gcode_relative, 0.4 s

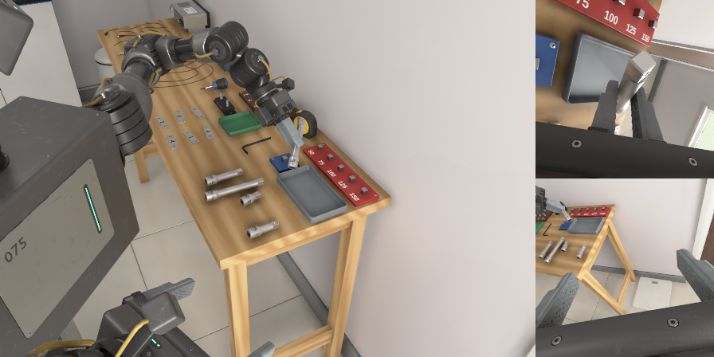R 421 -72 1091, 30 84 -46, 93 -36 -6, 110. L 343 536 906, 66 -29 -69, 55 -44 71, 16. Camera 558 -324 1525, -24 73 -64, 95 32 0

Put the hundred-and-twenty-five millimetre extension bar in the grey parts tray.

T2 G91 G1 X9.9 Y-11.0 Z-10.5 A-11.4 B7.3 C8.4 S0.1
